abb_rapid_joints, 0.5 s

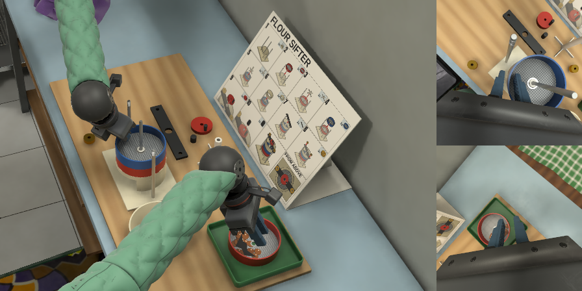R joints 103 24 -103 86 -105 75 76, 958 -34 158, 46 -9 -88, -19 -98 0, 20. L joints 113 51 -114 130 78 -97 -45, 637 268 123, 23 40 -89, 86 -52 -1, 20. Torso joints 562. Base. Camera 779 -906 1369, 5 68 -73, 100 0 7
T_ROB_R: MoveAbsJ [103.4,23.8,-103.4,85.7,-105.2,74.7,76.2], vmax, fine, tool0;
T_ROB_R: g_MoveTo 20.3;
T_ROB_L: MoveAbsJ [113.2,51.0,-113.7,129.5,78.0,-96.9,-45.4], vmax, fine, tool0;
T_ROB_L: g_MoveTo 20.2;
Set_torso [562.0];
Set_base [0.0,0.0,0.0];

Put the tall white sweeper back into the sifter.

T_ROB_L: MoveAbsJ [118.7,51.3,-108.8,124.4,91.4,-101.1,-42.5], vmax, fine, tool0;
T_ROB_L: g_MoveTo 36.2;
